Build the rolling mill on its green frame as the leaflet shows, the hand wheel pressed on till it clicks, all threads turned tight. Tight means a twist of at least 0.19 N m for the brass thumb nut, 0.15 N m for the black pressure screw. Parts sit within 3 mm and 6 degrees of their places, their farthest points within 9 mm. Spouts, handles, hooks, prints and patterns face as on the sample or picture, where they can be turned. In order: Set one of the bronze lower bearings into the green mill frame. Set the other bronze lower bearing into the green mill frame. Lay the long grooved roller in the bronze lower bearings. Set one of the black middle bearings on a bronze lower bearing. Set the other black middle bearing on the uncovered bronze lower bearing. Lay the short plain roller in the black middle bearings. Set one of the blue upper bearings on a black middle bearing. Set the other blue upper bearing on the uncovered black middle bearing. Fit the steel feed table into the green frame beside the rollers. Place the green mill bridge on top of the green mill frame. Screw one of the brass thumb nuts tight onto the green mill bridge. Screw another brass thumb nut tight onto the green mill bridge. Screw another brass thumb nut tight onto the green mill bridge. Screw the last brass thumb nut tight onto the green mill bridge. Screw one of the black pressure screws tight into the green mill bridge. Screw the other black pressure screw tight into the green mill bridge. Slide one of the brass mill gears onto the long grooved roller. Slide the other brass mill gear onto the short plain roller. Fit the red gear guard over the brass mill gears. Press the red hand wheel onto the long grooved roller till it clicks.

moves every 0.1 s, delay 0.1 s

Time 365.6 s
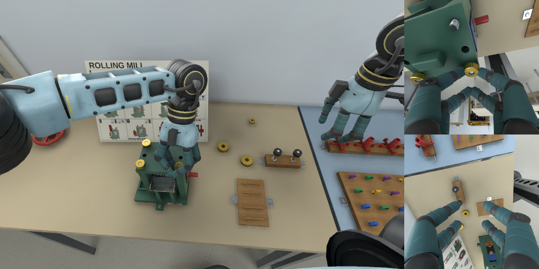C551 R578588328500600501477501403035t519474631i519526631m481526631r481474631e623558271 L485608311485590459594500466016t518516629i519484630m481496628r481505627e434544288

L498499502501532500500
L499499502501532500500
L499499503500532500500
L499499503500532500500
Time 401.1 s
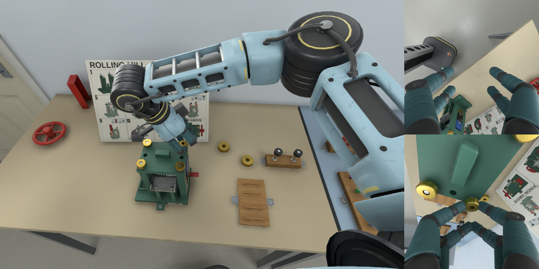C551 R492607332542590511473501596016t519485629i519517630m481505627r481496626e544539320 L387589272501600500428501569056t519536631i519464631m481464631r481536631e380554198

R501499492500579500500e501511502
R499499493500579499500
R498499493500579499500
R497499494500579500500
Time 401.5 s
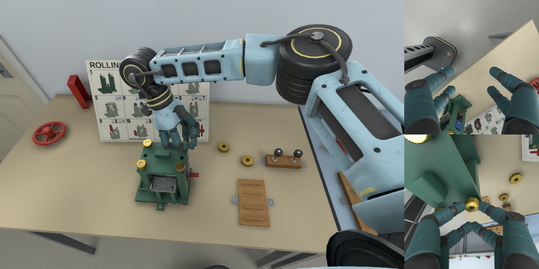C551 R491607329536590475556500583016t519485629i519517630m481505627r481496626e544543320 L387589271501600500428501569056t519536631i519464631m481464631r481536631e380554198

R496500496500579500500
R496499497500579500500
R495499498500579500500e551498500
R495499500499579500500e552494497
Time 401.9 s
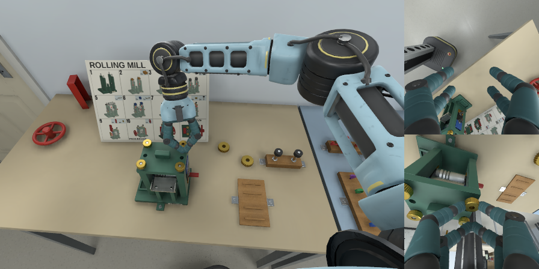C551 R489607327505590457599500511016t519485629i519517630m481505627r481496626e554545322 L387589271501600500428501569056t519536631i519464631m481464631r481536631e380554198

R496499501499580501500e553489493
R496499503499580501500
R497499504500580501500
R498499504500579501500
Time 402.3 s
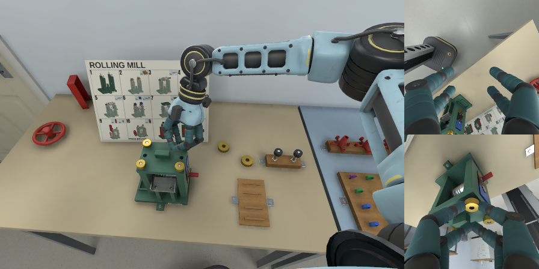C551 R486607329471590469572500431016t519485629i519517630m481505627r481496626e571542321 L387589271501600500428501569056t519536631i519464631m481464631r481536631e380554198

R500499505500579502500
R501499505500579502500
R503499505500579502500t499531481i500453461
R504499504500578502500
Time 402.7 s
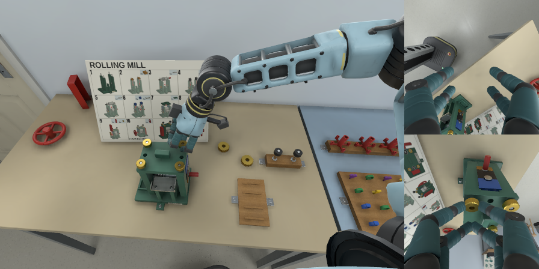C551 R485607332458591503493500400016t519485629i519517630m481505627r481496626e579534317 L387589272501600500428501569056t519536631i519464631m481464631r481536631e380554199

R505499504501574502500t500525488i500461474m500471478r500528479e475485502
R504499502501555502500t501509497i500485494m500489494r500511494e480498505
Rt501499500i500501500m500501500r500499500e488505505
R502499500t501497500i500503500m500503500r500497500
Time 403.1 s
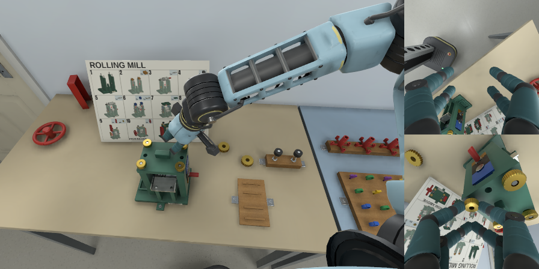C551 R486608334470590531428500430017t519484630i519517630m481506627r481495627e573527316 L387589272501600500428501569056t519536631i519464631m481464631r481536631e380554198

R502499499501505501500t500496500i500505500m500504500r500496500
Rr500497500
Rt500499500
Rt500499500m500509502r500491502
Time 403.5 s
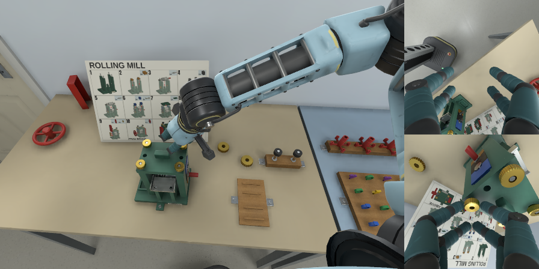C551 R486607334472590534423500436026t519479630i519522630m481509627r481491627e572527317 L387589272501600500428501569056t519536631i519464631m481464631r481536631e380554198

R501499499500496500500t500499501m500511503r500489503
R500497498500476500500t500498501i500501501m500511503r500489503
R499495496499453500500t500498501m500508502r500492503
R499493495500435500500
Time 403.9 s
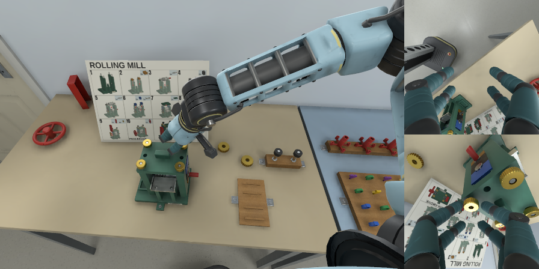C551 R486607333468590530432500427029t519478631i519523631m481520630r481481630e573528317 L387589272501600500428501569056t519536631i519464631m481464631r481536631e380554198

R499491494500426501500r500497501
R499492494501422502500
R500495493500420502500
R502497493500420502500
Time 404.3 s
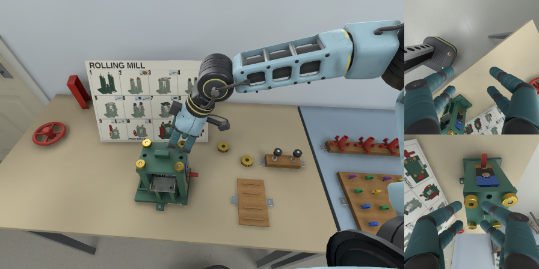C551 R485605331458591498504500400030t519477631i519523631m481523631r481477631e580534317 L387589272501600500428501569056t519536631i519464631m481464631r481536631e379554198

R503498492499420502500
R504499492499420502500
R505499493499420502500e451512511
R507499494499420502500
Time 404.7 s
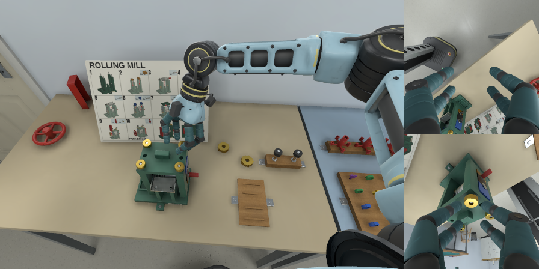C551 R486605329474590466579499438030t519477631i519523631m481523631r481477631e573543320 L387589271501600500428501569056t519536631i519464631m481464631r481536631e380554198

R508499496499420501500
R508499498499420500500
R508499500500421500500
R507499502500421500500
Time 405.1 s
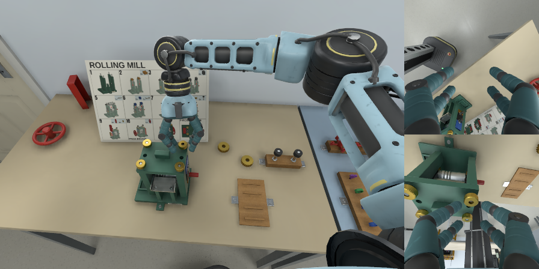C551 R489605327509590457598500521030t519477631i519523631m481523631r481477631e557545322 L387589271501600500428501569056t519536631i519464631m481464631r481536631e380554198

R507499503500421500500e463492494
R506499504501421500500e470481493
R505499505501421500500e479477493
R504499506501421500500
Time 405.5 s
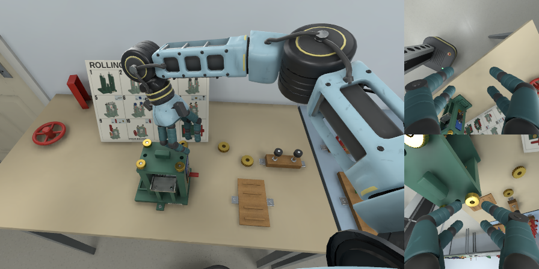C551 R491605329538590479548500588030t519477631i519523631m481523631r481477631e545543321 L387589271501600500428501569056t519536631i519464631m481464631r481536631e380554198

R502499507500421499500
R501499507500421499500
R499499506500421499500
R498502505500421500500
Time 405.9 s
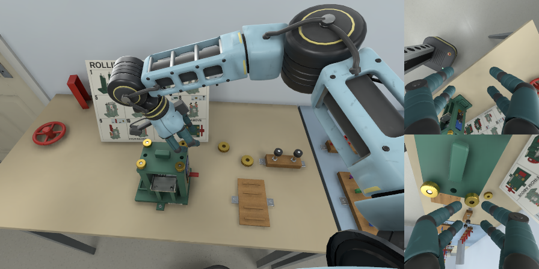C551 R492605332540590516464500593030t519477631i519523631m481523631r481477631e543537320 L387589272501600500428501569056t519536631i519464631m481464631r481536631e380554198

R496504504500421500500
R495506502500421500500e538490501
R495507501500425500500t500506500i500494500m500495500r500506500
R497505499500445500500t500504499i500494499m500496499r500505499
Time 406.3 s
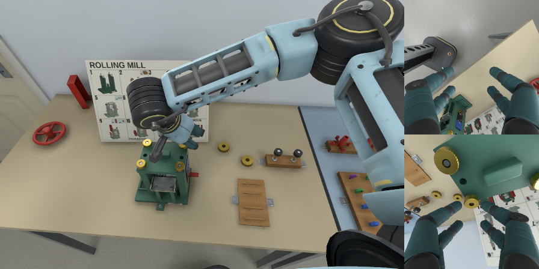C551 R489606335514590541406500533030t519477631i519523631m481523631r481477631e553533320 L387589272501600500428501569056t519536631i519464631m481464631r481536631e380554198

R498502498501468500500t500515495i500477491m500478492r500523491
Rt500504500i500498500m500496500r500505500
Rt500497502i500501501m500499502r500501502
Rt500497501m500503504r500496504
